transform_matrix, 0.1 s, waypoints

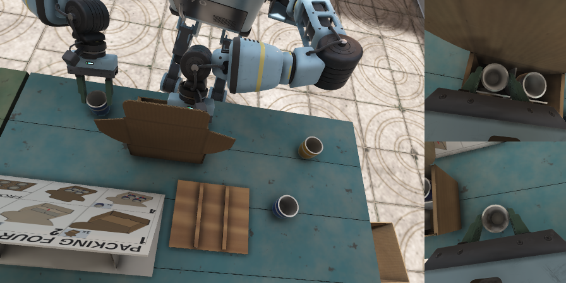R 544 -201 59, 52 12 -85, 23 -97 0, 55. L 593 64 65, 55 9 -83, 16 -99 1, 55. Base. Camera 879 104 697, -44 4 -90, -23 96 16
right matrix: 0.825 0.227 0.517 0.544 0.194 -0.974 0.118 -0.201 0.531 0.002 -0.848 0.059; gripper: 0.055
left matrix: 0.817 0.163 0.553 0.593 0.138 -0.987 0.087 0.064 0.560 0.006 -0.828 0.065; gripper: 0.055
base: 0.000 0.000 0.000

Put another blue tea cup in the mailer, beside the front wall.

right matrix: 0.825 0.226 0.517 0.545 0.193 -0.974 0.118 -0.201 0.531 0.002 -0.847 0.057; gripper: 0.046
left matrix: 0.813 0.170 0.557 0.593 0.141 -0.985 0.095 0.064 0.565 0.001 -0.825 0.062; gripper: 0.049
